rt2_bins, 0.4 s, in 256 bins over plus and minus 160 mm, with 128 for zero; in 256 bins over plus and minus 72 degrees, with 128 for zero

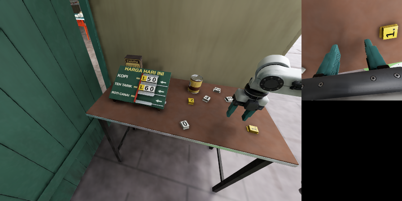R 434 -376 70, 0 0 -100, -93 -36 0, 52. Base. Head -49 43. Camera 497 133 477, 48 -55 -68, -75 -66 0

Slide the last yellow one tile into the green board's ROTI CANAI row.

0 70 105 111 128 128 128 114 128 128 128 128 128
